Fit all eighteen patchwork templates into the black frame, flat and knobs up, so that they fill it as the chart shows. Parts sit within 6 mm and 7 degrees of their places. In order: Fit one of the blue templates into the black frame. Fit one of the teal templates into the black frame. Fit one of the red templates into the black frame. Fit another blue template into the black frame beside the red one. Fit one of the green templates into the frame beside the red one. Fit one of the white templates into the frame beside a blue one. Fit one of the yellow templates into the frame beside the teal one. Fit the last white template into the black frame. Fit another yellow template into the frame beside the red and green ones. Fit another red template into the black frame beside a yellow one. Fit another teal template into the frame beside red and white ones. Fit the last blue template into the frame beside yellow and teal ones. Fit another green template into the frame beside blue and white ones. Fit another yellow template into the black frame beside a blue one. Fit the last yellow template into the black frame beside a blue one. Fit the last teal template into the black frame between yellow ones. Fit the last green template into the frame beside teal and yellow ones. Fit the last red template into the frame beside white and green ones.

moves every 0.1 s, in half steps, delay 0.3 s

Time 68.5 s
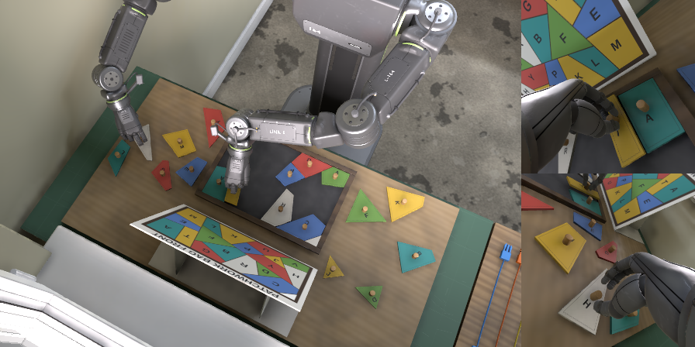C567 R402806409500600500541500409027t512520605i520559605m506559606r492533555l482533550e426733487 L473806370500600500519500598006t512470605i520453606m505450606r492469552l482467546e550739381

hold
L506500499
hold
R504498500
hold
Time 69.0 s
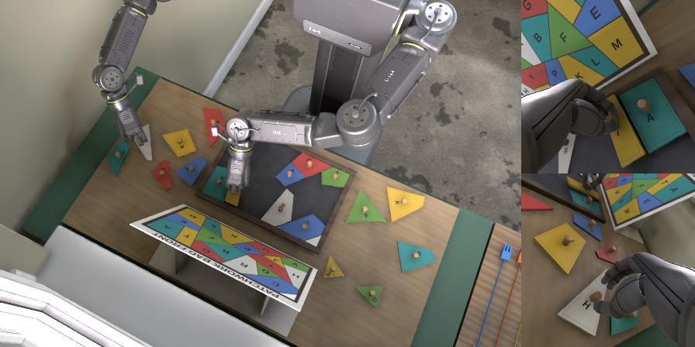C567 R402805409500600500541500409027t512520605i520559605m506559606r492533555l482533550e426733487 L473806370500600500519500598006t512470605i520453606m505450606r492469552l482467546e550739381

hold
R504510502t500505500i500497500m500495499 L502500502500504500500
R504520502t500506500i500496500m500494499 L502504504500508500500e504514500
R504526502i500496500m500494500 L502508504e502520502
R502522502t500505500i500496500m500495500 L504510502e504522502
R502514502t500505500i500496500m500495500 L504510500e502524504
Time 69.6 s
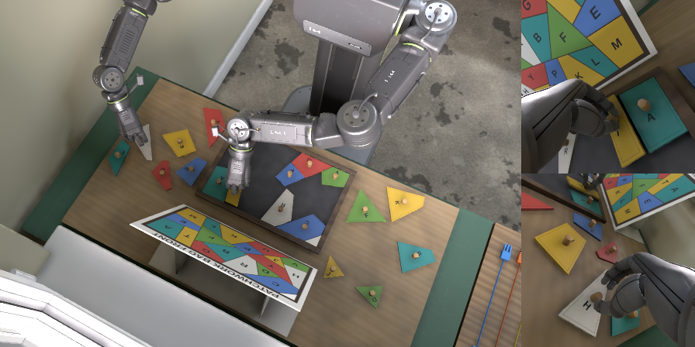C567 R402807409500600500541500409020t513523605i520557605m506555605r492533555l482533550e426734487 L473806370500600500521500598006t512470605i520453606m505450606r492469552l482467546e551740381

R502508502t500505500i500496500m500495500 L504510500e499526506
Ri500495500 L500506500e497524508
Rt500500499i500495500m500500499 L498504498e497520508
Ri500495500 Le497512506
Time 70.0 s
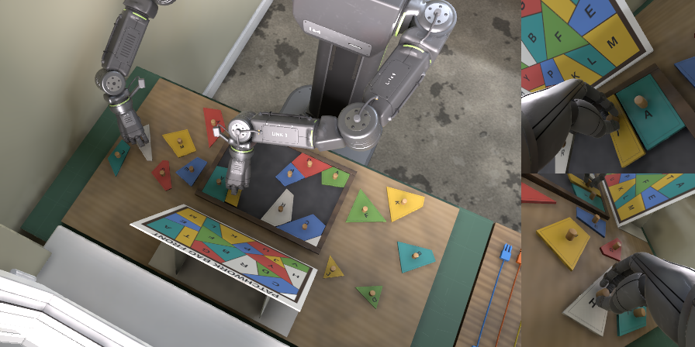C567 R402810409500600500541500409011t513528605i520552605m506550606r492533555l482533550e427735486 L473808370500600500523499597006t512470605i520453606m505450606r492469552l482467546e552743381

hold
Rt500507498i500499499m499496499 L502498502498500500500
Rt501510498m499495499r500500498l500501498
Rt501508498m500496499l501500498
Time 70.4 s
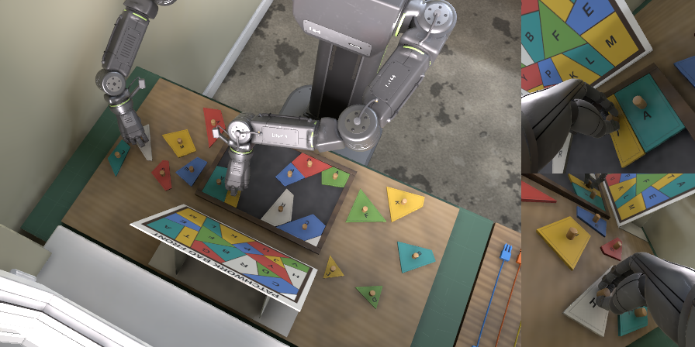C567 R402811409500600500541500409010t513527604i520547606m506550605r492533555l482533550e427735486 L473809370500600500523499597006t512470605i520453606m505450606r492469552l482467546e552746382

Rt501507499i499498499r500500497l501500498
Ri499497499r500498499
hold
Rt500507498m499495498
Rr500499500
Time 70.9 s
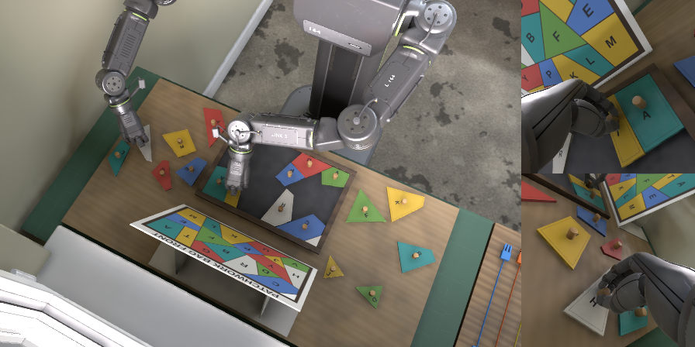C567 R402811409500600500541500409007t513529605i520548605m506550605r492532553l483533547e427735486 L473809370500600500523500597006t512470605i520453606m505450606r492469552l482467546e552746382

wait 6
L502500500t500496499i500502499m500502499
R504496500 L502502500t500499500i500501500m500501500
R504484500 Lt500501500i500499500m500499500
R506470501 Lt500502500i500498500m500498500
R519452496500502500500 Lt500502500i500497500m500497500
R537442490500504500500 L504496500t500503500i500497500m500497500
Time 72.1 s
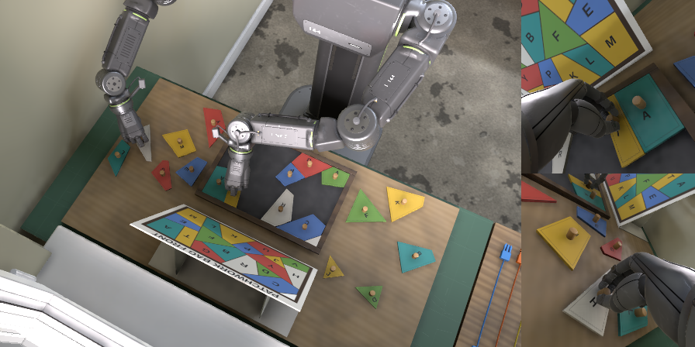C567 R402810409500600500541500409007t513529605i520548605m505550605r492531553l483533547e427735486 L473809370500600500522500597008t512471605i520453606m505449606r492469552l482467546e552746382

R573442477500508500500 L504484500t500508500i500491500m500492500r500499501l500500501
R604450466500514500500e498466516 L506468501i500491500r500498502e503478492
R631466457500516500500e498466502 L513452493t500505499m500497499l500500501e504456484
R647480452500518498500e500468482 L524444482r500499502l500500501e514442475
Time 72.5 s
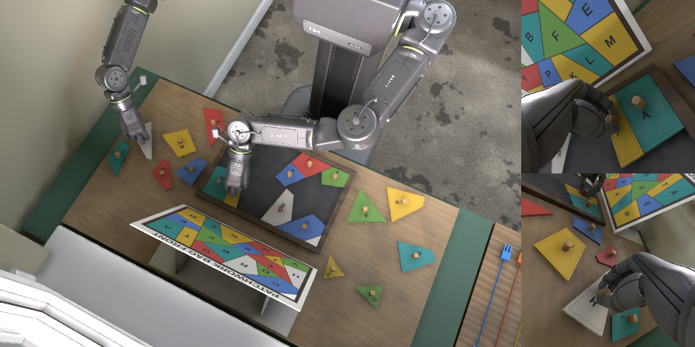C567 R407802407500600500539500408007t513529605i520548605m505550605r492531553l483533547e426731490 L473809370500600500523500597016t512475605i520448606m505444606r492469553l482467546e552746382

R658492449500518498500 L546456460502498500500l500500501e532430465
R662496448498520498500 L572474439502496500500l500500501e554424457
R664496448498520498500 L603488414500494500500r500499501l500500501e571420453
R664496448498520498500e510490415 L623494398500492500500l500500501e595436449
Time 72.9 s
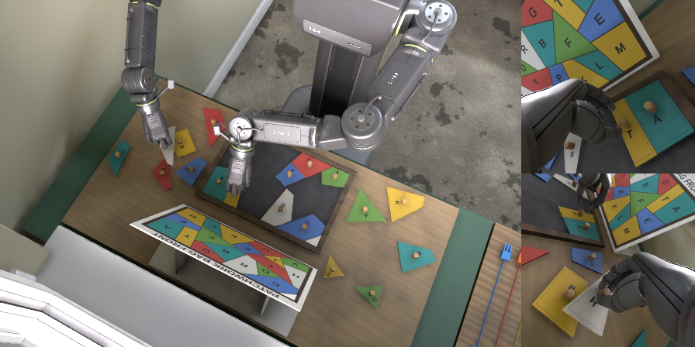C567 R426798400499600501531501405007t513529605i520548605m505550605r492531553l483533547e426727490 L475802368500600500523500597026t512480604i520441606m505441605r492467555l482467547e553740379

R662496448498520498500 L636496389502492500500l500500502e611458453
R660498447498520498500 L638498385502492500500e619478459
R660498447498520500500 L638498385500492498500e624494468
R660496447498522500500 L638498383500492498500e619500478
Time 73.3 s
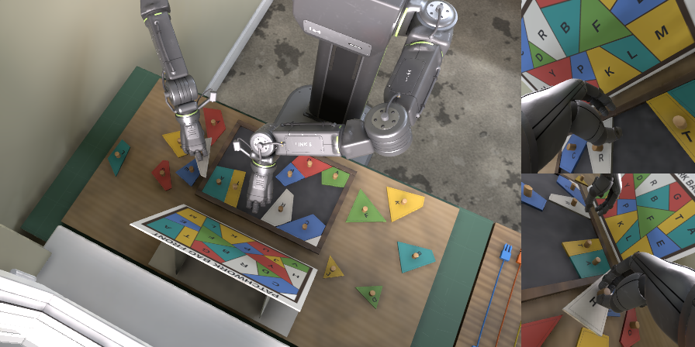C567 R456798390499600501519501402007t513529605i520548605m505550605r492531553l483533547e427723475 L494800351499600500519501598026t512480604i520441606m505441605r492466556l482467549e569726369

R660496447498522500500 L638500383500492500500e614504485
R660496447498522498500 L638504385500492500500e603506492
R660498447498520498500 L629514392e587506498
R660500449498520500500 L616524405500494500500
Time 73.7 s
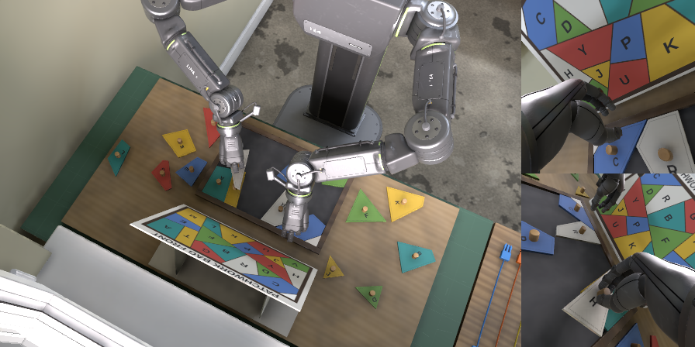C567 R482798380499600501507501400007t513529605i520548605m505550605r492531553l483533547e433727456 L516800331500600500515500599026t512480604i520441606m505441605r492466556l482467550e589725364

R658498449498520500500 L590528426498494500500
R658500449498520500500e625528392 L563526450
R654506451498520500500e636526403 L535518473
R647516454498518500500e643532418
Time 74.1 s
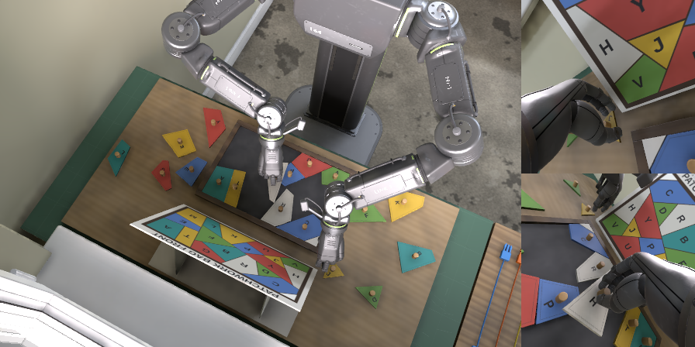C567 R508798371500600501495501400007t513529605i520548605m505550605r492531553l483533547e449732434 L535803314499600501511499599026t512480604i520441606m505441605r492466556l482467550e602727364

R624524462498516500500e624536442
R597530471498512500500e602546464
R560532482e566548484
R531530491e536544498
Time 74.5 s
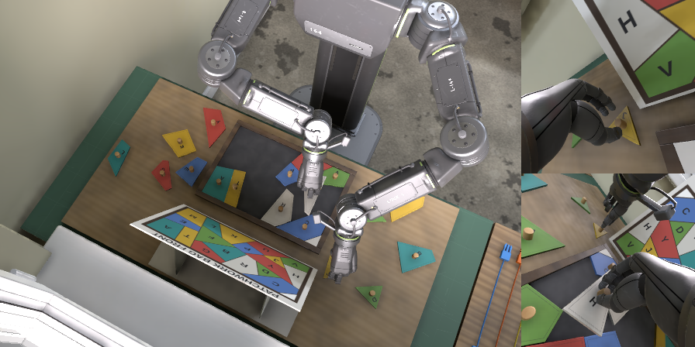C567 R530800363500600501486501401007t513529605i520548605m505550605r492531553l483533547e466736422 L540806310500600500510500599026t512480604i520441606m505441605r492466556l482467550e604728364

Re514530503
R500510500
hold
hold
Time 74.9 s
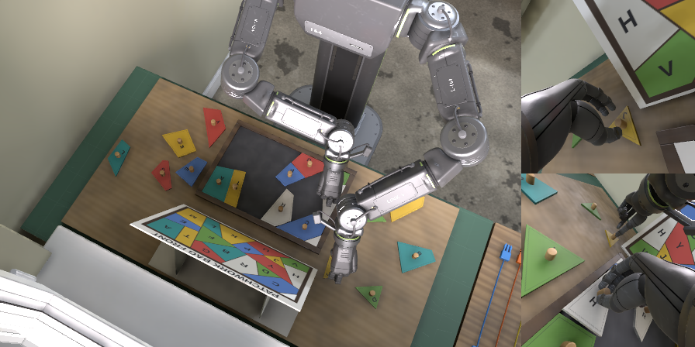C567 R541805359500600501481501402007t513529605i520548605m505550605r492531553l483533547e480744418 L540806310500600500510500599026t512480604i520441606m505441605r492466556l482467550e604728364

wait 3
R498500504
R495500506 L498498504
hold
R496498504
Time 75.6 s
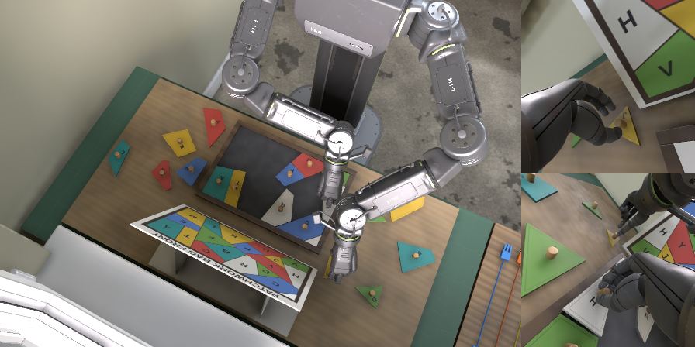C567 R541806359500600500482500402007t513529605i520548605m505550605r492531553l483533547e480745418 L540806310500600500510500599026t512480604i520441606m505441605r492466556l482467550e604728364

L498498504
hold
hold
R498500502500498502500 L500508504t500499500i499503499
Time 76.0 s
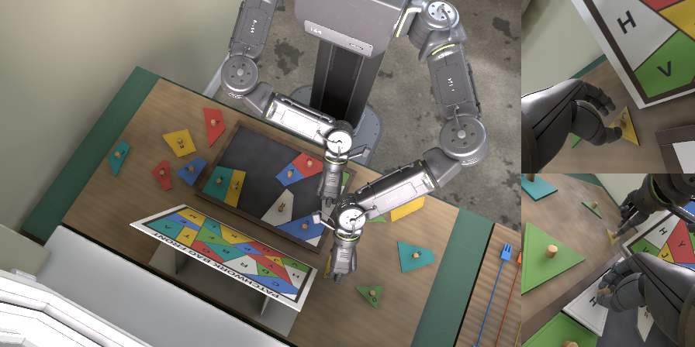C567 R540806360500600500482500402007t513529605i520548605m505550605r492531553l483533547e479745418 L539806310500600500510500599026t512480604i520441606m505441605r492466556l482467550e604728364

R498502500502494502500e502512502 L500520504500500498500t500495500i499506499m501504500
R500504500e502518504 L500526504i500505500
R500506502e501524506 L500524502t500496500i500504500m500504500
R500506502e501524506 L500514502t500496500i500504500m500504500
R500506504e501526508 L500508502t500496500i500505500m500504500
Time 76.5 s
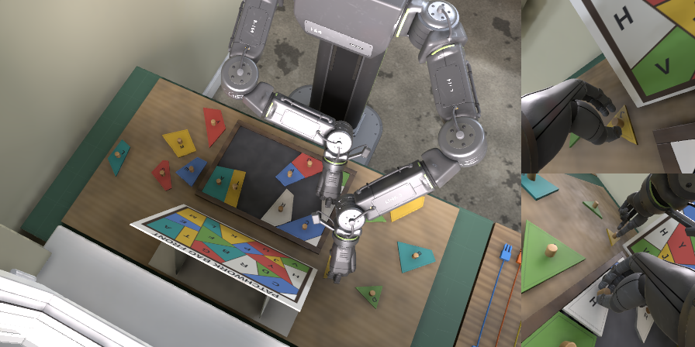C567 R540807359499600501484501401007t513529605i520548605m505550605r492531553l483533547e479746418 L539808311500600500510500599019t512476604i520446605m506444605r492466556l482467550e603730364

R500508502e503528508 Lt500496500m500504500
R500508502e503526508 Lt500496500i500504500m500504500
R500508504 Lt500499500i500505500m500504500
R500504504498500502500 Lt500501500i500505500m500499500
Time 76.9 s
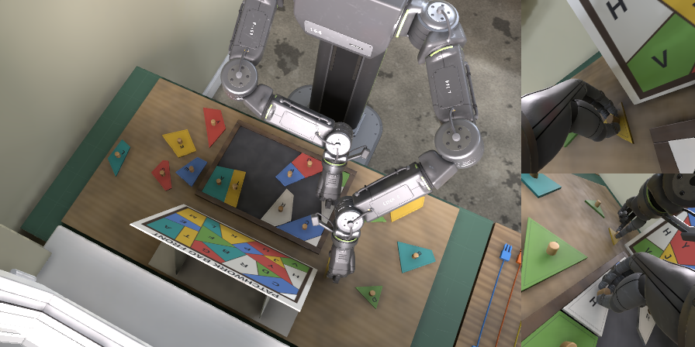C567 R540808359499600501484501401007t513529605i520548605m505550605r492531553l483533547e479750420 L539811311500600500510500599010t512472604i520451605m505448605r492466556l482467550e602731364

Lt501495498i499501499m500502499r500500499
Lt501489497i499501498m500503498r500500497l500500498
Lt501491498i499500499m500503499
Lt501494498i500502499l501500498
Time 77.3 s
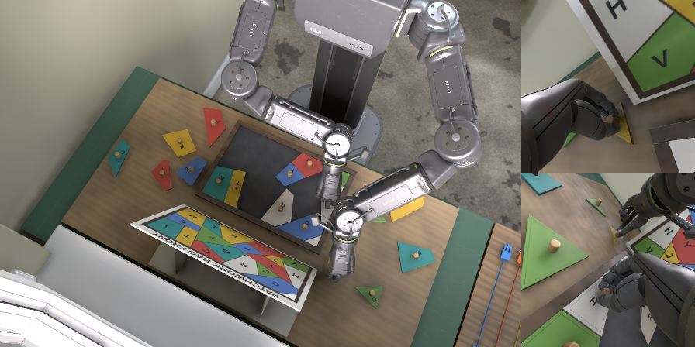C567 R540809359498600501484501401007t513529605i520548605m505550605r492531553l483533547e480752420 L539811310500600500510500599008t512473605i520454606m505449605r492466556l482467550e602731364

Lt500495499i499503499r500500498l501499498
Lr499500498
Lr499502499
Ll500500499
